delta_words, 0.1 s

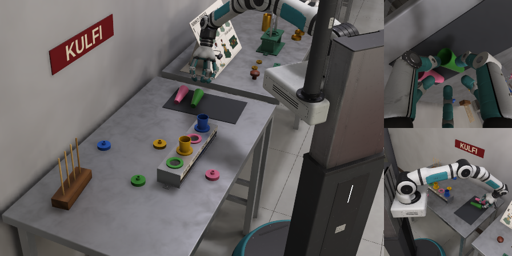R 83 1035 1983, -12 88 -46, -23 -47 -85, 49, tips 0 -32 147, 31 -10 147, 20 26 147, -19 26 146, -31 -10 146. Base. Camera 1123, 2 55 84, 100 -4 0

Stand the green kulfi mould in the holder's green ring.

R left 6 down 24 near 20 close 2t500502500i498501500m499499500r501499500l501500500 B500500500
